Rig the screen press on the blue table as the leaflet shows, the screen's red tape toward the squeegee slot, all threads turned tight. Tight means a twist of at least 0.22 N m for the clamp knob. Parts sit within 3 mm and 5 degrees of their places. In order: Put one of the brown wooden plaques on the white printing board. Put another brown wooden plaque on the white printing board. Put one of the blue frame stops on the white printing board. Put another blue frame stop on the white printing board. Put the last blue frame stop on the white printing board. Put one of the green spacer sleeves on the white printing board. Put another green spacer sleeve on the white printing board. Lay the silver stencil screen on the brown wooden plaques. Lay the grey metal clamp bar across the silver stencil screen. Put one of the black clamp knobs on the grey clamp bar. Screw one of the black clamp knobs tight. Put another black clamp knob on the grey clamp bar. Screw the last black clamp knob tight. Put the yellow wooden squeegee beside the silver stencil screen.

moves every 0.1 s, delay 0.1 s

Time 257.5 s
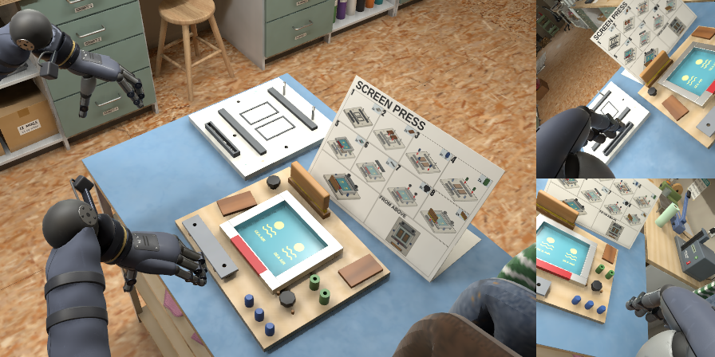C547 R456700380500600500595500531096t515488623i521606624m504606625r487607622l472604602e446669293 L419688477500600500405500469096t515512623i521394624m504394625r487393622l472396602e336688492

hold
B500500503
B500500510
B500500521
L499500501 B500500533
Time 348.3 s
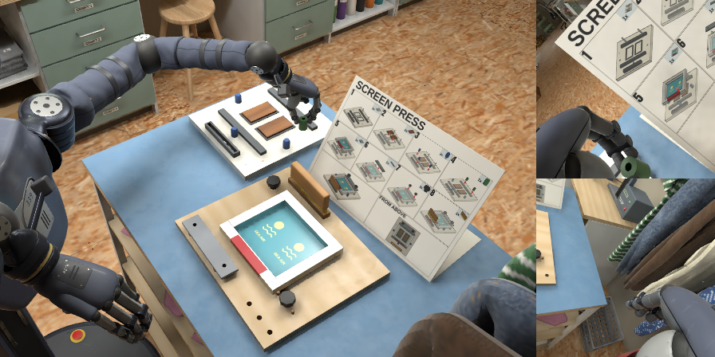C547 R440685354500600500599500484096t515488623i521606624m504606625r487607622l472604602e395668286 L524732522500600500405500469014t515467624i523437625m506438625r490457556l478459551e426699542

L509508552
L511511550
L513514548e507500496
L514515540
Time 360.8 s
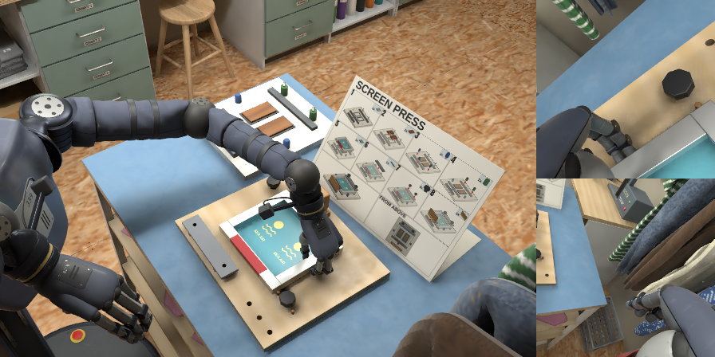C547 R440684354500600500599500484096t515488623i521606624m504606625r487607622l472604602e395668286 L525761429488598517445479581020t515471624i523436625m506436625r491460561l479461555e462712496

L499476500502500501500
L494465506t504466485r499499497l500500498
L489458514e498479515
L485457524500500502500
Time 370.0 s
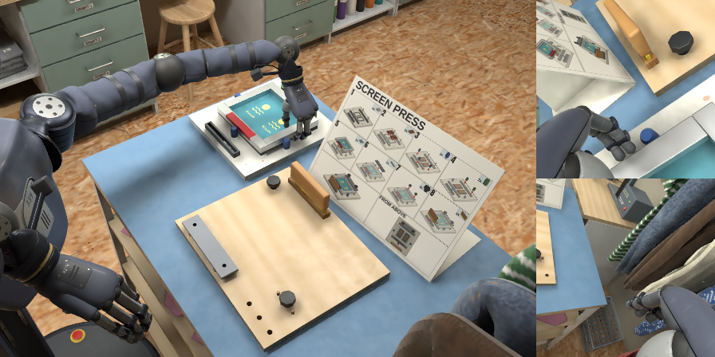C547 R440685354500600500599500484096t515488623i521606624m504606625r487607622l472604602e395668286 L518757537487599511444483581046t515484624i523423625m506423625r490457559l479460554e438706533

L500497499t500504500r500503504l500500504
L499489499r500502504
L497481496500502500500r500501504l500499503
L490479481499507499500r500500502l500500502e488492511
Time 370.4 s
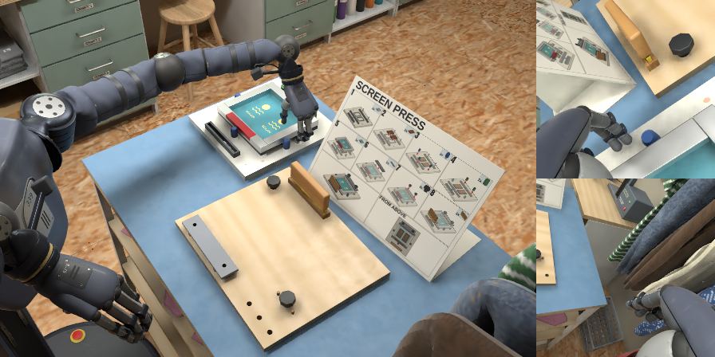C547 R440685354500600500599500484096t515488623i521606624m504606625r487607622l472604602e395668286 L518755536487598511444483581060t515491624i523416625m506416625r490460563l479461558e438706533

L482481464499513499500r500500502
L475486455499517499500
L473490451498520499500
L473494450497522499500
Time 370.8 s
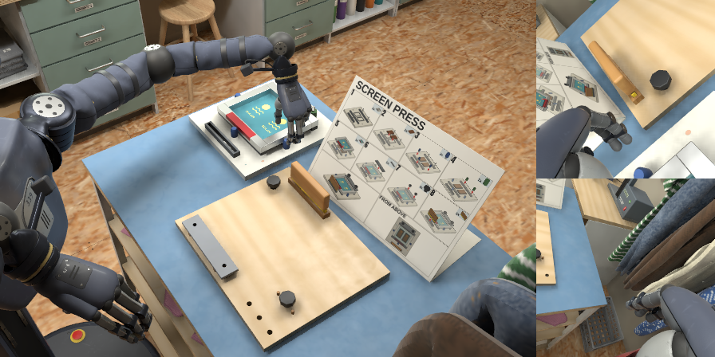C547 R440685354500600500599500484096t515488623i521606624m504606625r487607622l472604602e395668286 L510746521492599513462485591060t515491624i523416625m506416625r490460566l478461560e429703540

L474496449496523499500
L473497449496524500500
L473498449497526500500e503501498
L473500449497526500500
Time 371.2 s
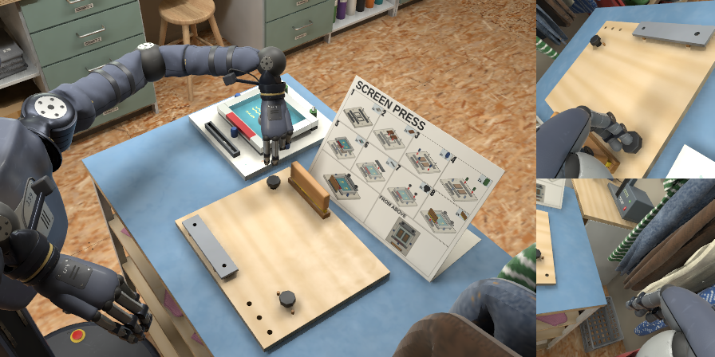C547 R440685354500600500599500484096t515488623i521606624m504606625r487607622l472604602e395668286 L499745502497599511491489599060t515491624i523416625m506416625r490460566l478461560e428704541

L473501449496526500500
L474503449496527501500
L474503449496527501500
L474505450496525501500
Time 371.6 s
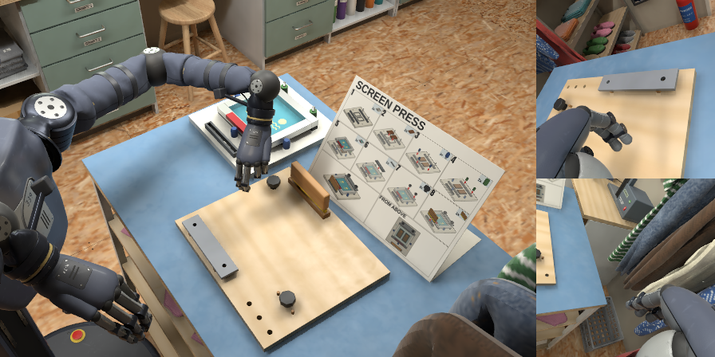C547 R440685354500600500599500484096t515488623i521606624m504606625r487607622l472604602e395668286 L488745480501600507530493595060t515491624i523416625m506416625r490460566l478461560e432707538

L474506450497524501500e521508482
L474508451497523501500
L476510452497522502500
L479513458498521502500
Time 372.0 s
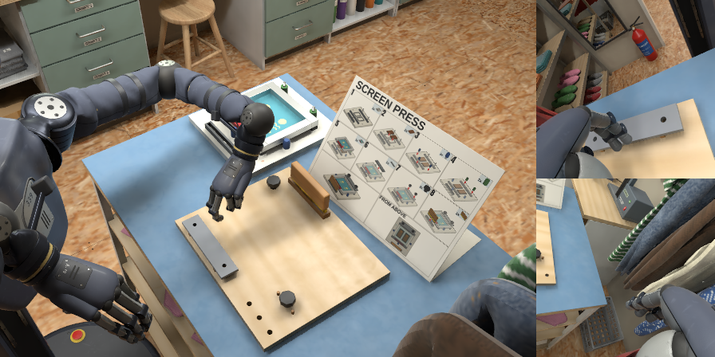C547 R440685354500600500599500484096t515488623i521606624m504606625r487607622l472604602e395668286 L474748456501600502566498575060t515491624i523416625m506416625r490460566l478461560e443713527

L483514466498519501500
L488514477498514501500
L493512487499509501500
L497507495499505501500
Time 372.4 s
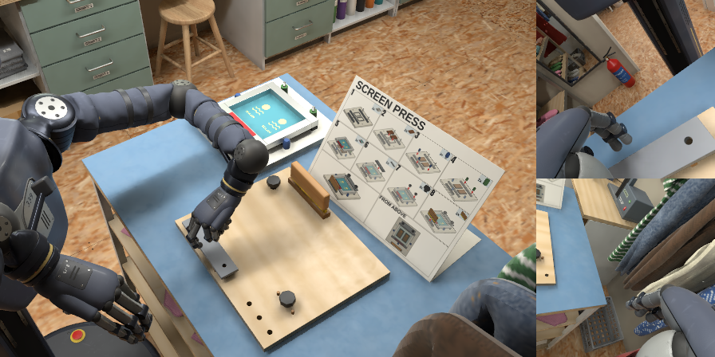C547 R440685354500600500599500484096t515488623i521606624m504606625r487607622l472604602e395668286 L468754443499600500582501558060t515491624i523416625m506416625r490460566l478461560e448717519

hold
hold
L500500500
hold
hold
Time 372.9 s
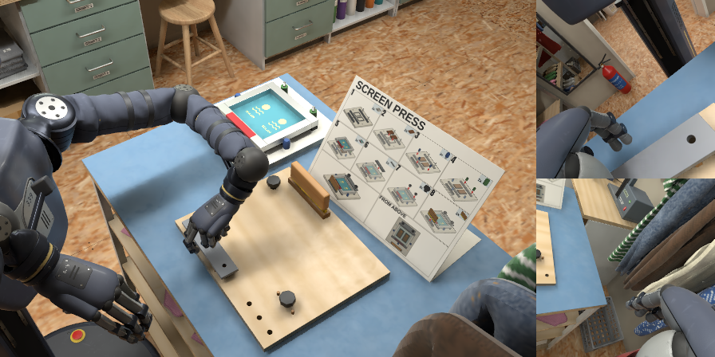C547 R440685354500600500599500484096t515488623i521606624m504606625r487607622l472604602e395668286 L467755442498600499584502554060t515491624i523416625m506416625r490460566l478461560e449718517

hold
L500501501
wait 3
L499504501
L498509502
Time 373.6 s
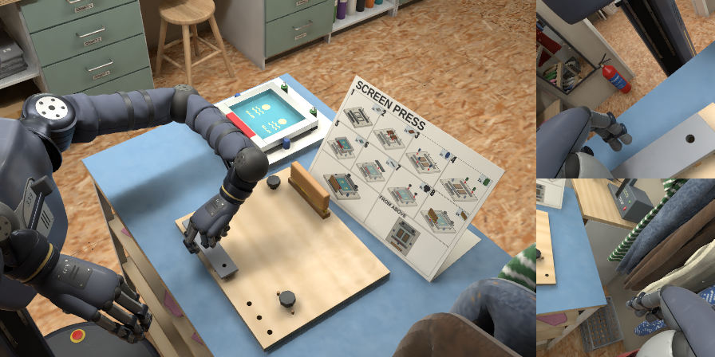C547 R440685354500600500599500484096t515488623i521606624m504606625r487607622l472604602e395668286 L467756442498600499584502554060t515491624i523416625m506416625r490460566l478461560e449718517

L498511501
L499511500
L500507500
hold
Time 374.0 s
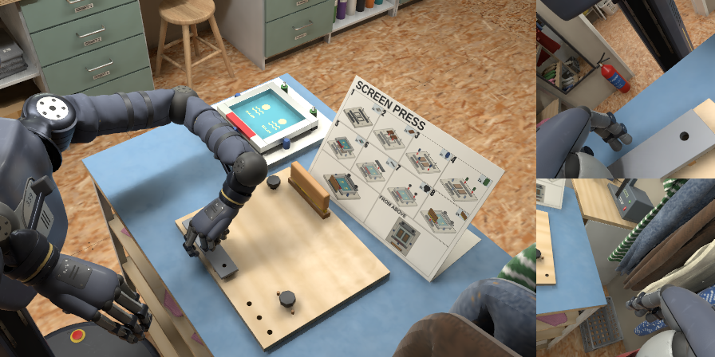C547 R440685354500600500599500484096t515488623i521606624m504606625r487607622l472604602e395668286 L467761442498600499584502554060t515491624i523416625m506416625r490460566l478461560e448720518

hold
Lt500496500i500504500m500504500
Lt500488500i500512500m500512500
Lm500512500
Lt500489500i500507500m500510500
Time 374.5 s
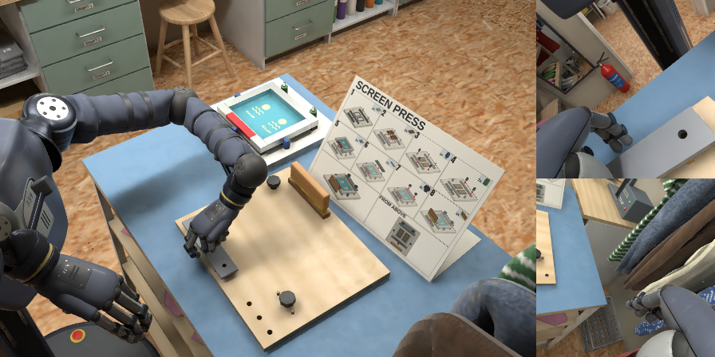C547 R440685354500600500599500484096t515488623i521606624m504606625r487607622l472604602e395668286 L467761442498600499584502554046t515484625i523423625m506423625r490460566l478461560e448720518

Lt500498500i500501500m500500499l501500499
Lt500491498i500503499m500502498r500500497l501500498
Lt501485497i500506499m500506498l501500497
Lt501485497i499507499
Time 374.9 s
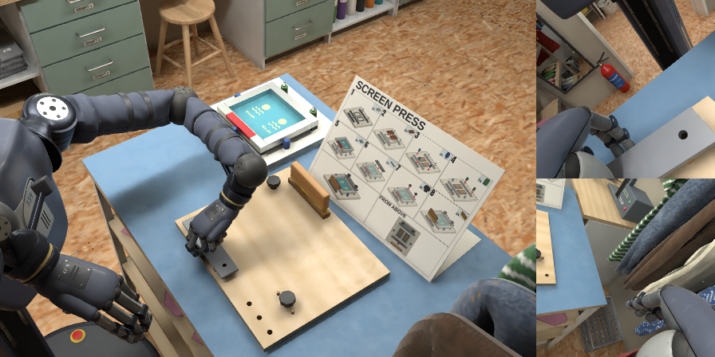C547 R440685354500600500599500484096t515488623i521606624m504606625r487607622l472604602e395668286 L467761442498600499584502554041t515481624i523425625m506425625r490460565l479461558e448720518

Lt501484497i499510498m499510498r500500497l501500497
L500499500t501484497
L500498500r500500497l500500498
L500495500t501483497r500500497l500500498
L500492501500499500500
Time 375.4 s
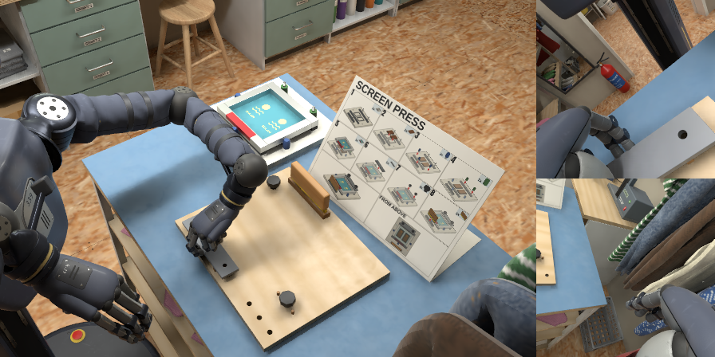C547 R440685354500600500599500484096t515488623i521606624m504606625r487607622l472604602e395668286 L467760442498600499584502554039t515481624i523427625m506427625r491460561l479461555e448720518

L502488506500494500500t501482496m500508498r500499497l500499498
L505484513500488500500
L510482525500482500500
L515483537500477500500r499499499l500499499e476482531
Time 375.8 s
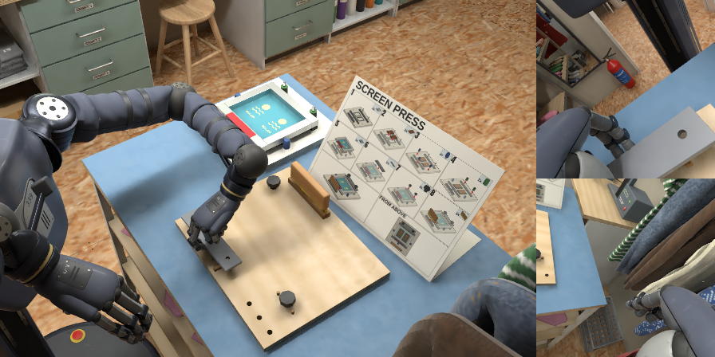C547 R440685354500600500599500484096t515488623i521606624m504606625r487607622l472604602e395668286 L468756445498600499579502561039t515481624i523427625m506427625r491459558l479460553e446718521

L519485546500473500500
L521487549500470500500
L520490549500469500500r500499499l500499499
L520491547500469500500
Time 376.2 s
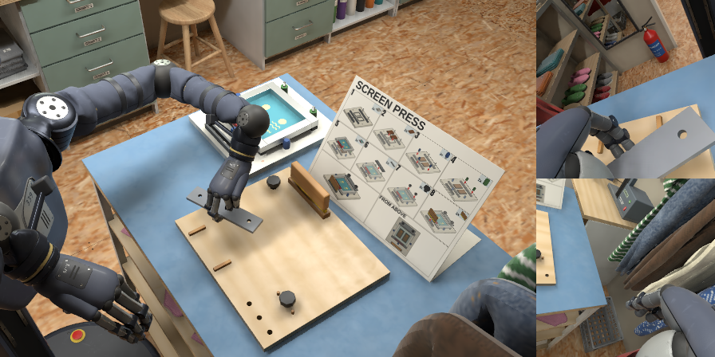C547 R440685354500600500599500484096t515488623i521606624m504606625r487607622l472604602e395668286 L477749466499600498544502590039t515480624i523427625m506426625r490459557l478459552e430709538

L519492545500469500500
L518493544500468500500
L517495543501468500500
L518496542501469500500
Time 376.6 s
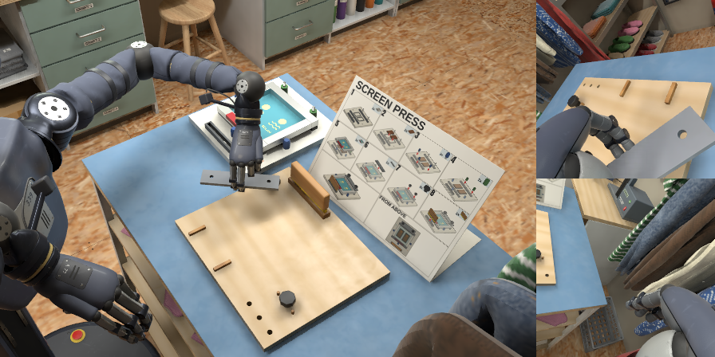C547 R440685354500600500599500484096t515488623i521606624m504606625r487607622l472604602e395668286 L486746486500600498497502600039t515480624i523427625m506426625r490458556l478458551e417702546

L518496542500469499500
L517496541500469499500
L517497541500468500500
L517497540500468500500
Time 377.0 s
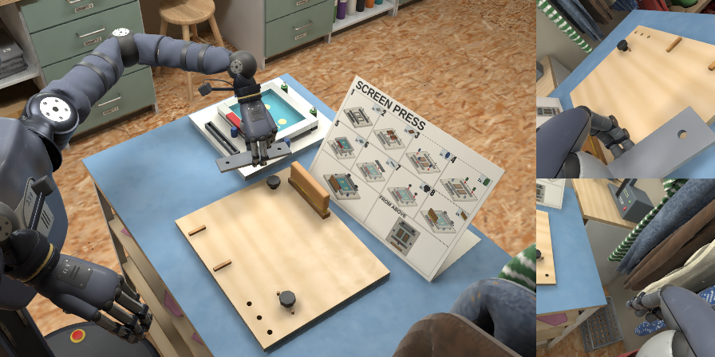C547 R440685354500600500599500484096t515488623i521606624m504606625r487607622l472604602e395668286 L493745502501600498457502590039t515480624i523427625m506426625r490458556l478458551e410698549

L517497541501469500500
L517498541501469500500
L517499542501468499500
L517499541500469499500
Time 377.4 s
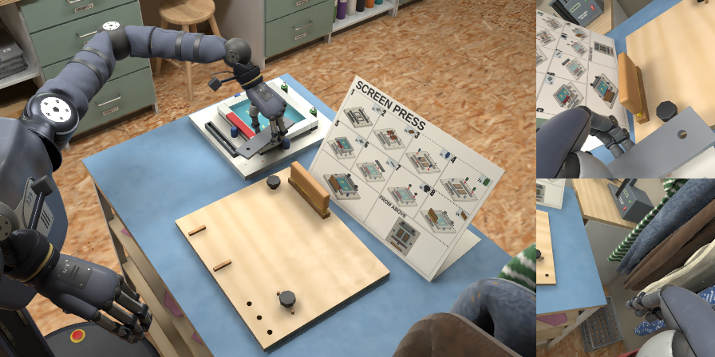C547 R440685354500600500599500484096t515488623i521606624m504606625r487607622l472604602e395668286 L501744520501600498420502560039t515480624i523427625m506426625r490458556l478458551e405695551

L518499543500469500500
L519499544501468500500
L520500545501468500500
L521500546501469500500
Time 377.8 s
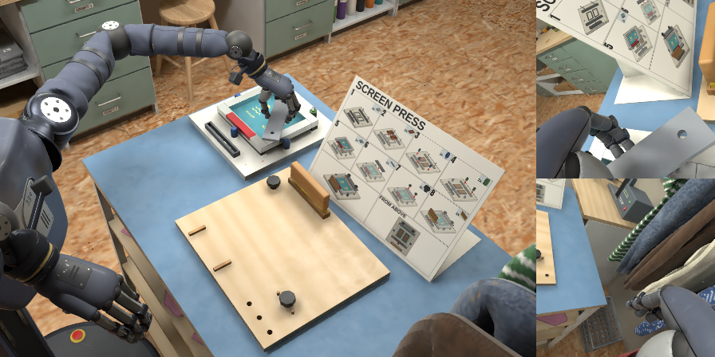C547 R440685354500600500599500484096t515488623i521606624m504606625r487607622l472604602e395668286 L509744538502600499401502516039t515480624i523427625m506426625r490458556l478458551e406695551

L521501548501469500500
L521502548501470500500e525511491
L519503543501472500500e528507490
L516503536501475500500e526508488
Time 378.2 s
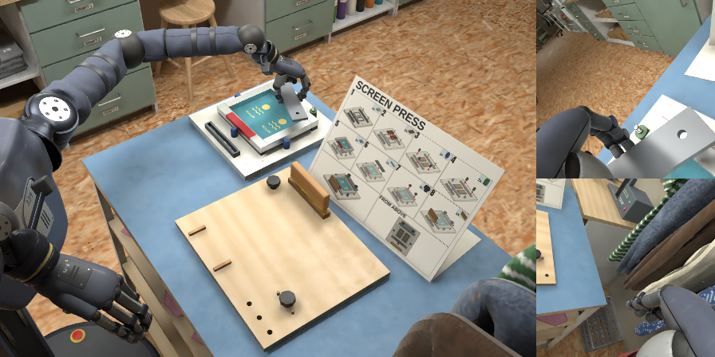C547 R440685354500600500599500484096t515488623i521606624m504606625r487607622l472604602e395668286 L519745559502600500405502470039t515480624i523427625m506426625r490458556l478458551e414700548

L511505524501482500500e520508490
L506508512501488500500e513503494
L503504504e505503497
Le502501499
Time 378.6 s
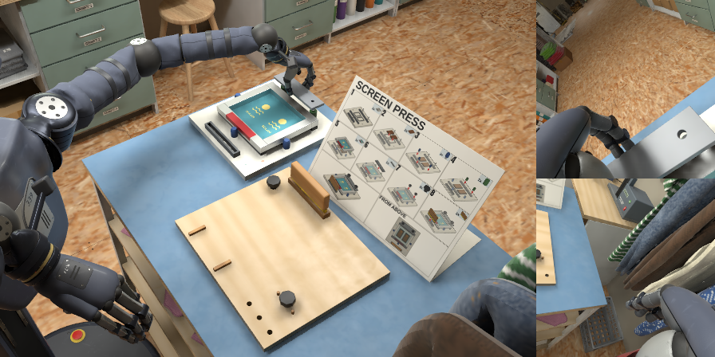C547 R441685354500600500599500484096t515488623i521606624m504606625r487607622l472604602e395668286 L524747571502600500417502444039t515480624i523427625m506426625r490458556l478458551e423702544

hold
hold
hold
hold
L499502500501500500500
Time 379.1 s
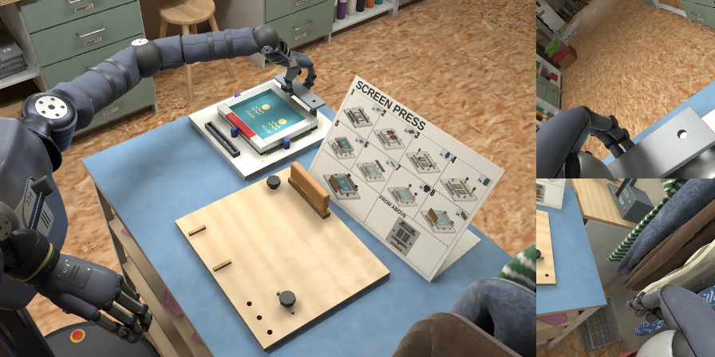C547 R440685354500600500599500484096t515488623i521606624m504606625r487607622l472604602e395668286 L524747571502600501417502444039t515480624i523427625m506426625r490458556l478458551e423703543

L500505500502500500500
L500505500
L500504500
L499504500
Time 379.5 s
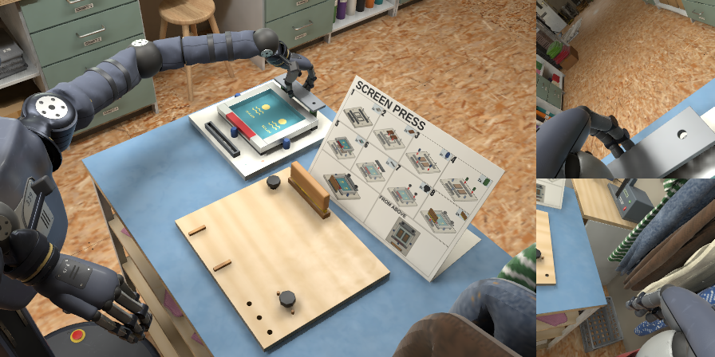C547 R440685354500600500599500484096t515488623i521606624m504606625r487607622l472604602e395668286 L524749571502600503417503444039t515480624i523427625m506426625r490458556l478458551e423703543

L499504499
L500502500
L500500500
hold
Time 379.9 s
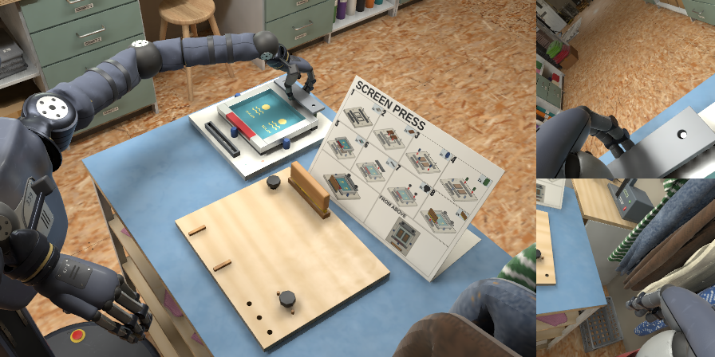C547 R440685354500600500599500484096t515488623i521606624m504606625r487607622l472604602e395668286 L524751571502600503417503444039t515480624i523427625m506426625r490458556l478458551e423704543

hold
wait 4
L499498500
hold
hold
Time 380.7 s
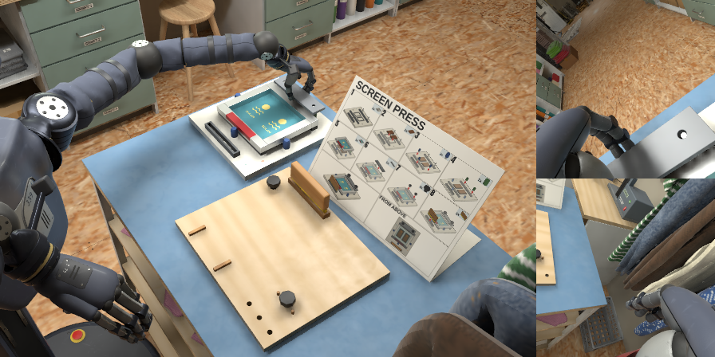C547 R441685354500600500599500484096t515488623i521606624m504606625r487607622l472604602e395668286 L524751571502600503417503444039t515480624i523427625m506426625r490458556l478458551e423704543

hold
L501503499501500501500
L501506499
L500506499
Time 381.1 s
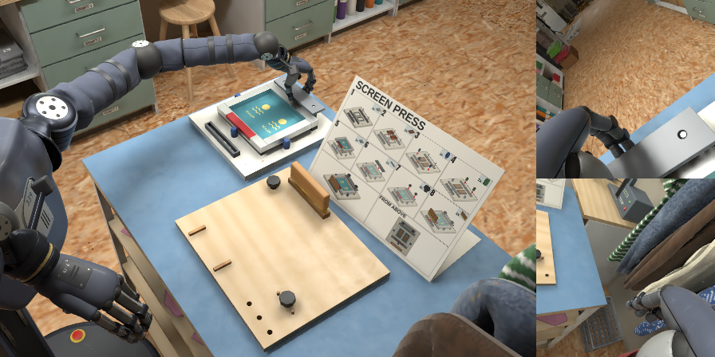C547 R440685354500600500599500484096t515488623i521606624m504606625r487607622l472604602e395668286 L524752571501600504417503444039t515480624i523427625m506426625r490458556l478458551e424704543

L499504500
hold
L500504500500500501500
hold
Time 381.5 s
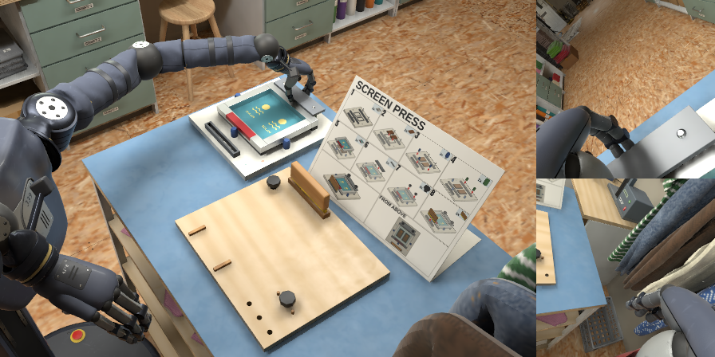C547 R440685354500600500599500484096t515488623i521606624m504606625r487607622l472604602e395668286 L524753571501600503417503444039t515480624i523426625m506426625r490458556l478458551e424704543

hold
Lt501487498i499507499m500507498r500499500
L500503500t500496500i500502500m500502500
L500502500t500501500i500499500m500499500r500501500
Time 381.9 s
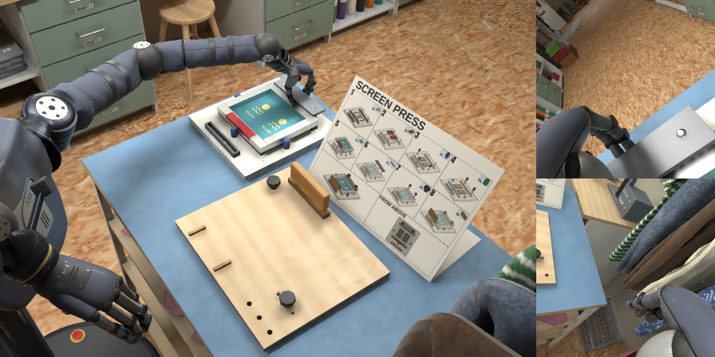C547 R440685354500600500599500484096t515488623i521606624m504606625r487607622l472604602e395668286 L524753571500600503417502444040t515480624i523426625m506426625r490457556l478458551e424704543

L500500499t500502500i500498500m500498500r500501500
L500492499t500504500i500497500m500497500
L500481497t500504500i500496500m500496500
L498476481500502500500t500506500i500495500m500494500r500500503l500502504
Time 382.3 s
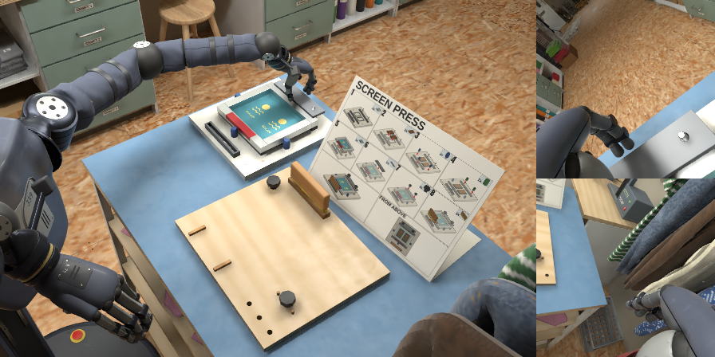C547 R441685354500600500599500484096t515488623i521606624m504606625r487607622l472604602e395668286 L524749570500600503417502444046t515484624i523422625m506422626r490458556l478458551e424703543

L497477463500504500500r500501503l500501503
L497480452500505500500r500501507l501502506
L497484447500505500500l500500503
L496489445499506500500l500500503
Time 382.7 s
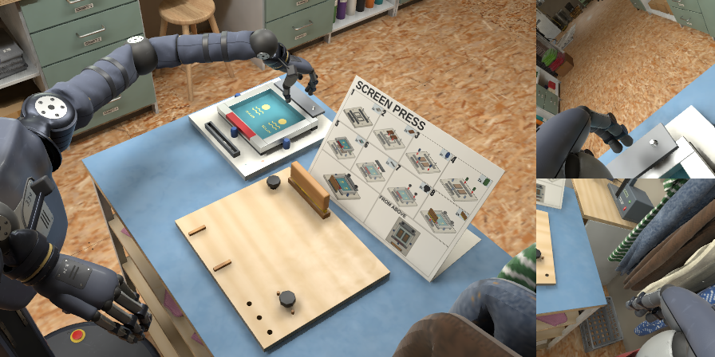C547 R440685354500600500599500484096t515488623i521606624m504606625r487607622l472604602e395668286 L523740551501600504414503449055t515488624i523419625m506418626r490460562l479460556e421701545

L496492444499507501500r500500502l500500502
L496493444499507501500r500500502
L497494443499507500500e509499496
L497495443499508500500r500500502l500500501
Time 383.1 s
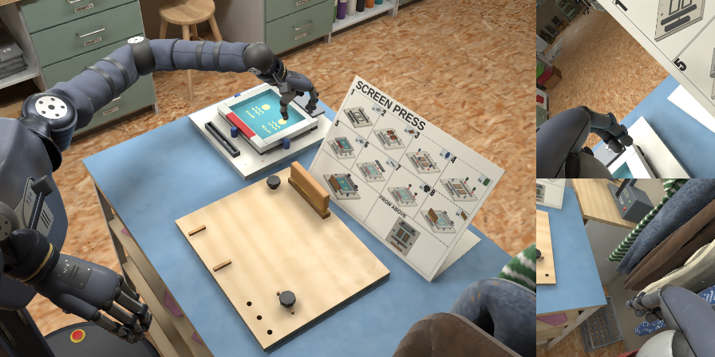C547 R440685354500600500599500484096t515488623i521606624m504606625r487607622l472604602e395668286 L521737530501600503410502457055t515488624i523419625m506418626r490460565l478460558e422702544

L496496444499508501500
L496498444499508501500
L497498444499508500500l501501501
L497499444500508500500
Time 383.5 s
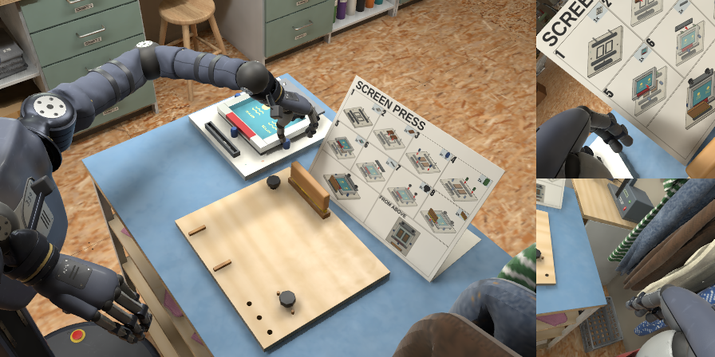C547 R440685354500600500599500484096t515488623i521606624m504606625r487607622l472604602e395668286 L519736505501600502405502468055t515488624i523419625m506418626r490460566l478460559e427703541

L497500444500508501500
L497501444499508501500e524504482
L496501444499509501500
L496502444499509500500
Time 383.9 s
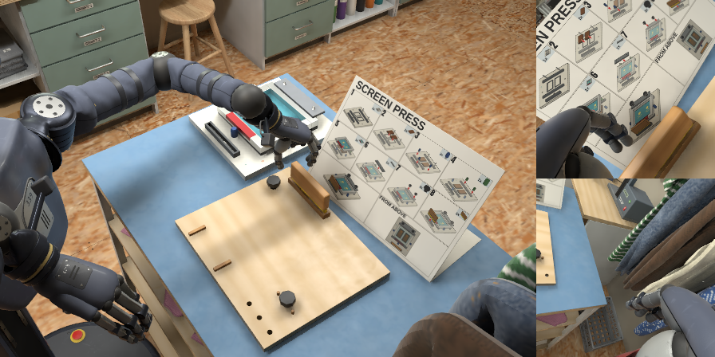C547 R440685354500600500599500484096t515488623i521606624m504606625r487607622l472604602e395668286 L517736478501600502402501482055t515488624i523419625m506418626r490460566l479461560e439706532

L496504444499508500500
L496505444500508500500
L497505444500508500500e525505470
L497506444500508501500e524504468
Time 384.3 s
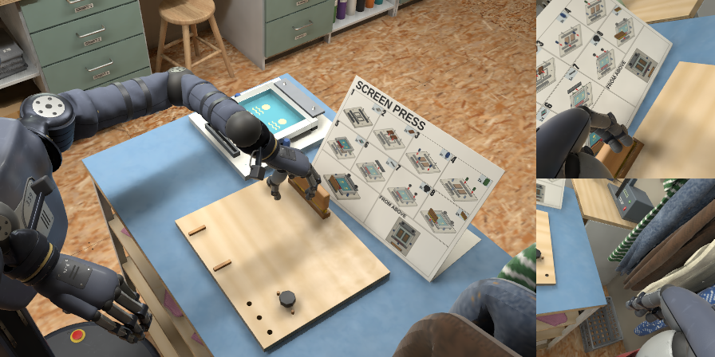C547 R440685354500600500599500484096t515488623i521606624m504606625r487607622l472604602e395668286 L515738456501600501400501492055t515488624i523419625m506418626r490460566l479461560e447709523

L496507445499508501500e522505466
L496509445499507500500e520507464
L496511445499507500500e518508463
L497513446500507500500e516508462
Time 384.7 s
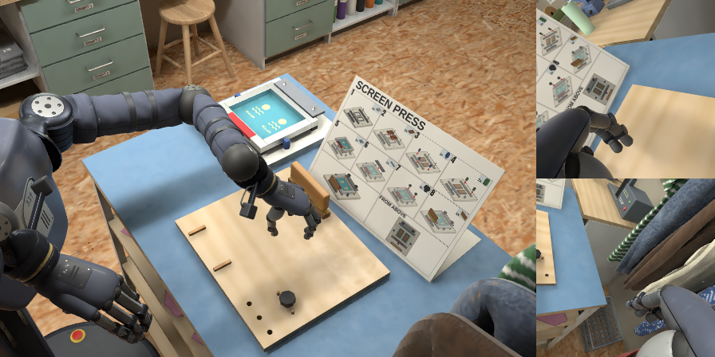C547 R440685354500600500599500484096t515488623i521606624m504606625r487607622l472604602e395668286 L513741432500600501400500504055t515488624i523419625m506418626r490460566l479461560e457712508

L497516448500506500500e513508462
L497518454499506500500e509509467
L497519463499505500500e505510474
L498516476499504499500e502509483
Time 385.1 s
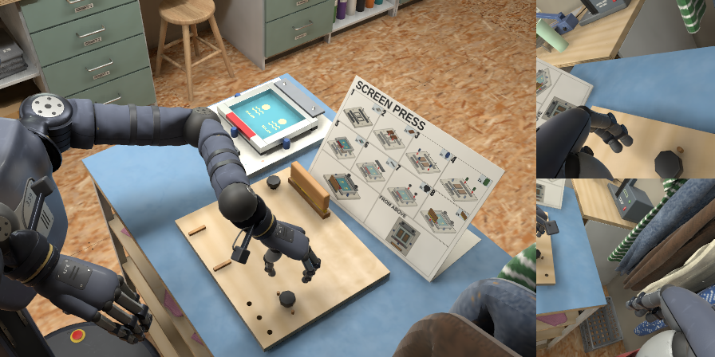C547 R440685354500600500599500484096t515488623i521606624m504606625r487607622l472604602e395668286 L511749409500600500401499514055t515488624i523419625m506418626r490460566l479461560e463716489

L499513487500503499500e500506492
L500507495
hold
hold
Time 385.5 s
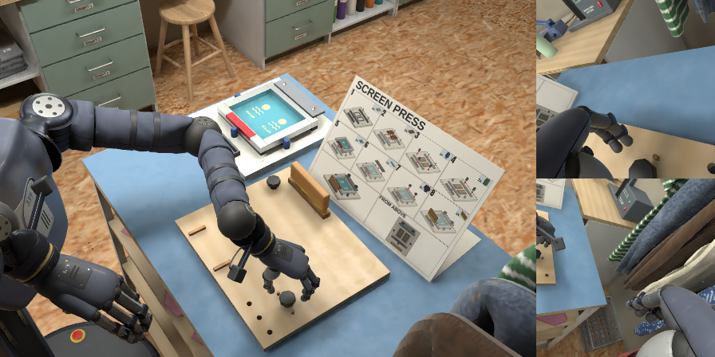C547 R440685354500600500599500484096t515488623i521606624m504606625r487607622l472604602e395668286 L511753406500600500401500516055t515488624i523419625m506418626r490460566l479461560e463718487

hold
L499506501t500491500i500508500m500509500
L499512501500501500500t500488500i500512500m500512500
L499515500t500488500i500512500m500513500
L500513500t500499500i500501500m500501500
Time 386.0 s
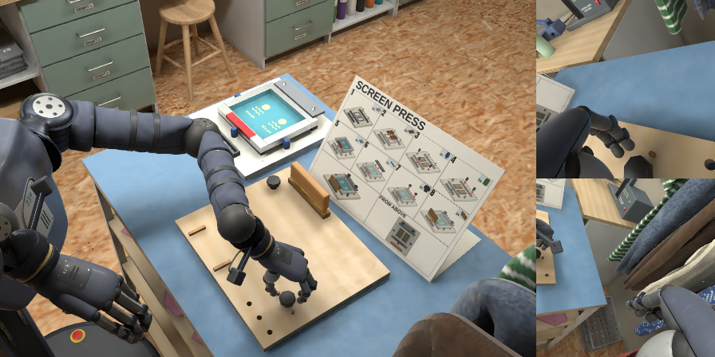C547 R440685354500600500599500484096t515488623i521606624m504606625r487607622l472604602e395668286 L511757406500600500402500517034t515478624i523429625m506429626r490460566l479461560e462720487

L500508500t500494499i500503500m500504499r500500498l500500499
L500503500t501488497i500506498m500506497r500500497l500500497
Lt501482496i499510498m500510497l501500497
Lt501485496r500500497
